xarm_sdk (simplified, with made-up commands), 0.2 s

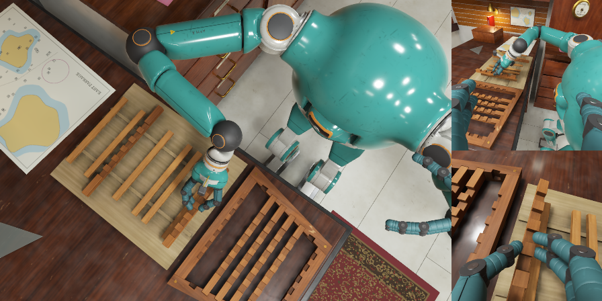R 526 -134 861, 62 10 -78, 32 -94 13, 12, tips 0 -13 146, 12 16 147, -12 15 148. L 268 204 1128, 19 -91 -38, -98 -21 3, 126, tips 0 75 145, 12 -74 147, -12 -74 147. Base. Camera 601 21 1836, -23 -19 -95, -64 77 0
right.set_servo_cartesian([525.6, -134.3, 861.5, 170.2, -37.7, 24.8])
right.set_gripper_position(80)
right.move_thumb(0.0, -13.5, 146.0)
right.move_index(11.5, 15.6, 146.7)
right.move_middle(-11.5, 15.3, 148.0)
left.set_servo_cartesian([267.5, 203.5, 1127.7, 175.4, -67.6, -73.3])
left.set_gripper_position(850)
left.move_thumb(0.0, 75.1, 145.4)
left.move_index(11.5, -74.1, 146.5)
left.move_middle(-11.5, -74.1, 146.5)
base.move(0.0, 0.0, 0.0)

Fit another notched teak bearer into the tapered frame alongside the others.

right.set_servo_cartesian([523.4, -81.7, 861.3, 170.9, -38.0, 24.4])
right.set_gripper_position(0)
right.move_thumb(0.0, -9.1, 144.3)
right.move_index(11.5, 15.9, 146.7)
right.move_middle(-11.5, 8.3, 145.6)
left.set_servo_cartesian([267.4, 203.7, 1127.9, 175.4, -67.7, -73.3])
base.move(0.2, 0.0, 0.0)
